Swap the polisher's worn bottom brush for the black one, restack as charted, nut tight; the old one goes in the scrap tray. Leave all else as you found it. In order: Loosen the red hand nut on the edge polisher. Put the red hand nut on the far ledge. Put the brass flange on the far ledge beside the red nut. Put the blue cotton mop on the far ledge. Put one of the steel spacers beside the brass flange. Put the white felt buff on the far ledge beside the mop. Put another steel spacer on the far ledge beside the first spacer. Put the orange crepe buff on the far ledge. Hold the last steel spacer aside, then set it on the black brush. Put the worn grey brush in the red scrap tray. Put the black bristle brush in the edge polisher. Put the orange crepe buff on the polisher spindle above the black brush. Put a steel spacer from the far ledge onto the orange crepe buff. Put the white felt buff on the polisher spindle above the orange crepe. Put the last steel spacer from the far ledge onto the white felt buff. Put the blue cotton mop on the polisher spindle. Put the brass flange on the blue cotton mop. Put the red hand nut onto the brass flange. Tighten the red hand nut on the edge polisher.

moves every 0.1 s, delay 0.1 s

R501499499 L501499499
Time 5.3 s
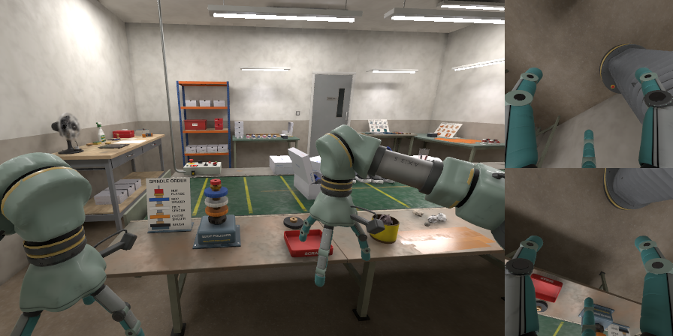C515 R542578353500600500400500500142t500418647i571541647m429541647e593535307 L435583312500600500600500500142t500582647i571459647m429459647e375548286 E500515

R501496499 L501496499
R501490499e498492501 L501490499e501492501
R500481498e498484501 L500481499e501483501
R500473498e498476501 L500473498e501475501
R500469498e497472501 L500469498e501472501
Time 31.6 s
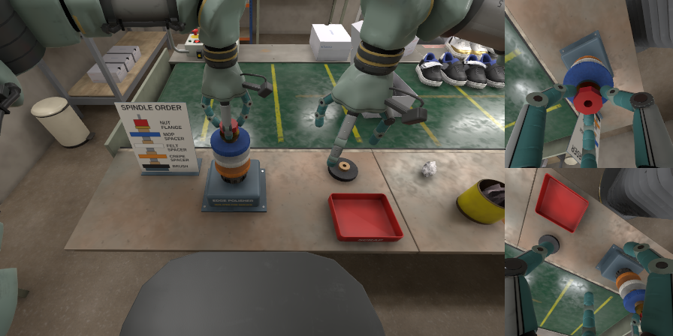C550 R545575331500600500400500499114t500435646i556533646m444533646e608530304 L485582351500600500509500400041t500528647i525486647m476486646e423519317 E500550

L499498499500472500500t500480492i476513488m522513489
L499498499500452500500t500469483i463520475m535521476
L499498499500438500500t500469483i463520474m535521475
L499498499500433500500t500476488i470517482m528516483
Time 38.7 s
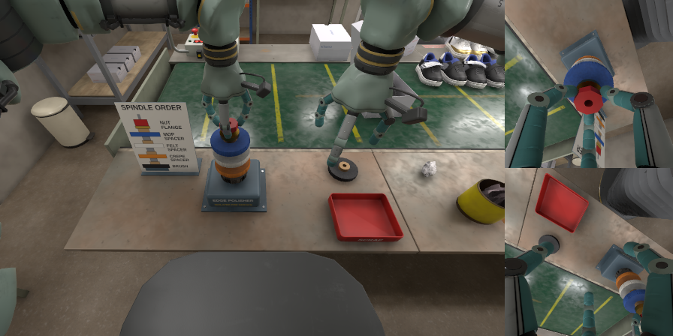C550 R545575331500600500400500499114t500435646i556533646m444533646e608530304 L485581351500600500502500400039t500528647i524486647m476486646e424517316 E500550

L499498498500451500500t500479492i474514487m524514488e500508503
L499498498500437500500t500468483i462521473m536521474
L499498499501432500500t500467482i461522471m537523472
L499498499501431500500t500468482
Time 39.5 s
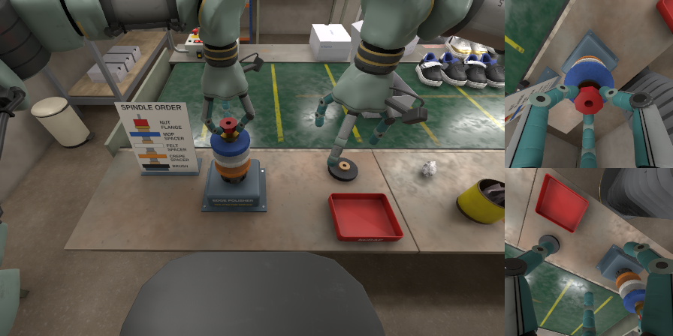C550 R545575331500600500400500499114t500435646i556533646m444533646e608530304 L485582351500600500597500477035t500526646i523487646m478487645e423521318 E500550

L498498499500430500500e500512504
L498498499500430500500
L498498499500430500500
L498498499500430500500
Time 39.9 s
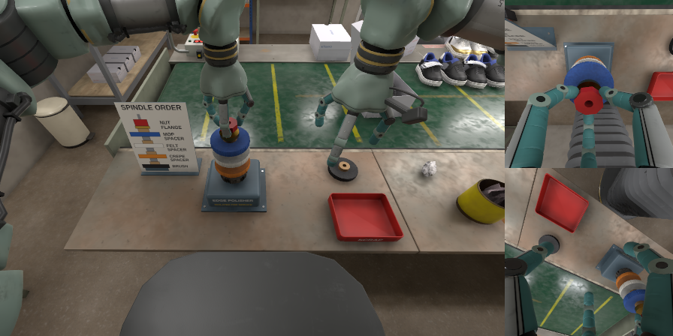C550 R545575331500600500400500499114t500435646i556533646m444533646e607530304 L485582351500600500581500558035t500526646i523487646m478487646e422524319 E500550

L499498499501430500500
L499498499500430500500
L498498499500430500500
L498498499500430500500
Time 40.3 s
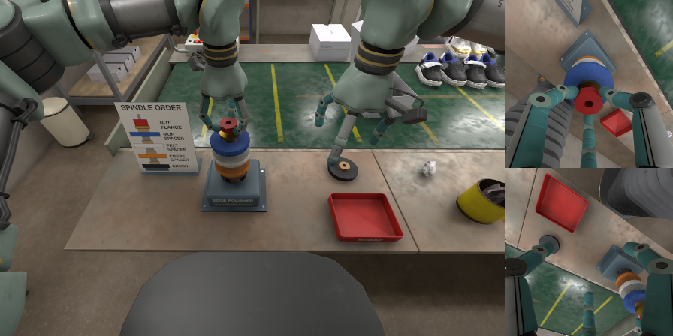C550 R545575331500600500400500499114t500435646i556533646m444533646e608530304 L485581351500600500510500599035t500526646i522487646m478487646e422528320 E500550

L498498498500430500500
L499498498500430500500e503514504
L499498498500430500500
L499498498500430500500
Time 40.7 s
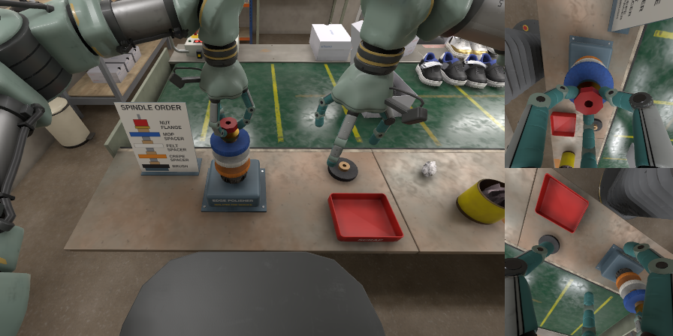C550 R544575331500600500400500499114t500435646i556533646m444533646e607530304 L485581351500600500432500573035t500525646i522487646m478487646e422531320 E500550

L499498498500430500500
L499498498500430500500
L499498499500431500500e503518503
L499498499500431500500
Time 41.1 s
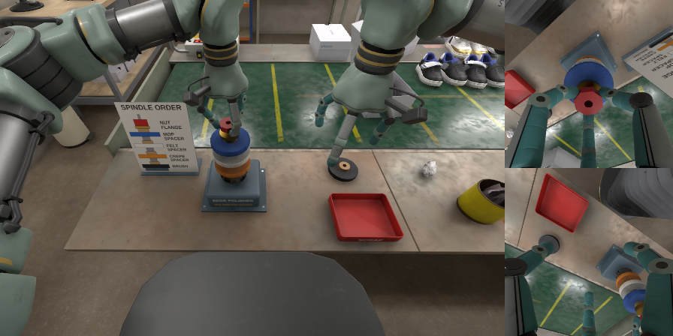C550 R545575331500600500400500499114t500435646i556533646m444533646e608530304 L485581351500600500400500497035t500525646i523487646m478487646e423536321 E500550

L499498499500434500500
L499498499500453500500
Lm536524472
hold
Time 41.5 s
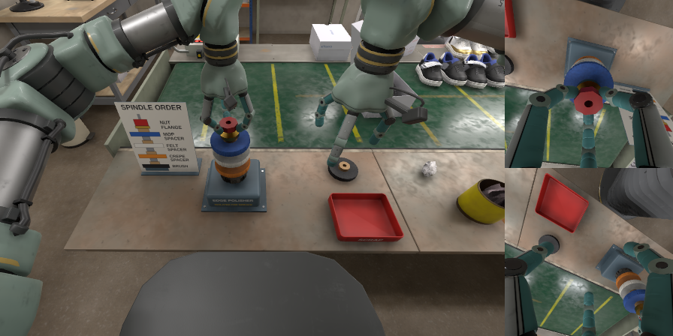C550 R545575331500600500400500499114t500435646i556533646m444533646e608530304 L485581351500600500430500429035t500526646i523487646m478487645e424541322 E500550

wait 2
Lt500483493i478512489m520514489
L499498499500501500500t500499500i499500500m501500500
L499498498500504500500t500501500i501499500m499499500
L499499498500510500500t500502500i502499500m498499500
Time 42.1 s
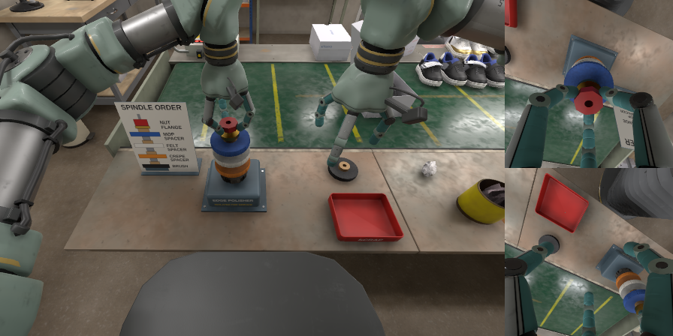C550 R545575331500600500400500499114t500435646i556533646m444533646e608530304 L485581351500600500434500425037t500527646i523487646m477487646e424542323 E500550

L499499498500528500500t500503500i502499500m498499500
L499499499500548500500t500505500i504498500m497498500
L499498499501562500500i504498500m496497500
L499499499500567500500m497498500
